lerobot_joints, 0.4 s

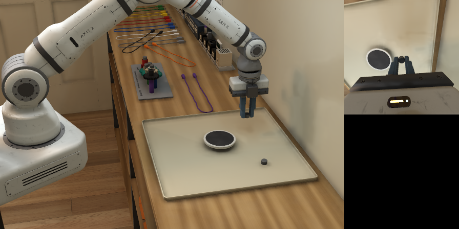R joints 23 50 81 0 48 99, 650 -247 91, 1 -1 -100, 85 -52 1, 17. Torso joints 580. Base. Camera -367 -1116 837, 55 67 -49, 77 -64 -1
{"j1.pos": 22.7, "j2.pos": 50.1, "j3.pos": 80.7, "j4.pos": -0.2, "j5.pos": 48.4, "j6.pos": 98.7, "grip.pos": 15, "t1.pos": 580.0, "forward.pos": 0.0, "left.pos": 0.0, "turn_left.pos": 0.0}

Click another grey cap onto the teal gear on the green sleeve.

{"j1.pos": 13.4, "j2.pos": 44.0, "j3.pos": 88.2, "j4.pos": 0.0, "j5.pos": 47.2, "j6.pos": 107.8, "grip.pos": 8, "t1.pos": 580.0, "forward.pos": 0.0, "left.pos": 0.0, "turn_left.pos": 0.0}
